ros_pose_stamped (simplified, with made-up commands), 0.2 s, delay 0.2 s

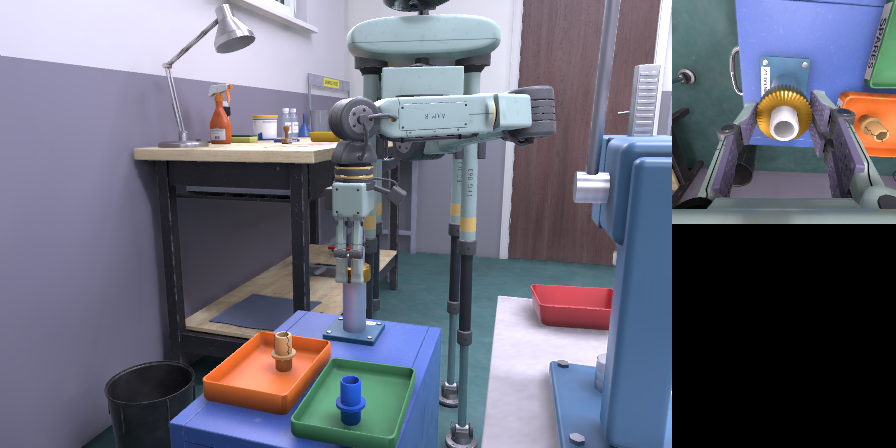R 719 -122 120, 0 0 -100, 99 -15 0, 53. Camera 1540 -42 363, -97 -13 -20, -13 99 -1
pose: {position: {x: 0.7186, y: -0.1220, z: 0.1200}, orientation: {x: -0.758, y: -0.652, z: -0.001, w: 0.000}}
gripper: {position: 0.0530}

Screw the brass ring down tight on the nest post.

pose: {position: {x: 0.7187, y: -0.1220, z: 0.1200}, orientation: {x: -0.959, y: -0.284, z: -0.001, w: -0.001}}
gripper: {position: 0.0435}
